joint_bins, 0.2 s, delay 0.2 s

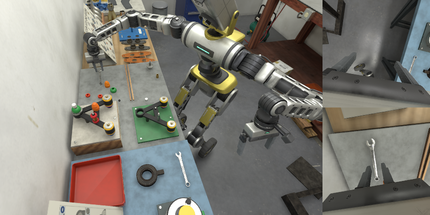R joints 71 75 -78 74 -93 83 111, 427 -529 61, 0 0 -100, -92 38 1, 29. L joints 133 98 -113 129 -98 109 -92, 303 434 208, 13 22 -97, 87 -50 0, 110. Torso joints 324. Base. Camera 793 411 836, -45 -44 -78, -73 68 3

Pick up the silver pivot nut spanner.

128 128 128 127 128 128 128 66 128 128 128 128 128 128 128 255 128 128 128 128
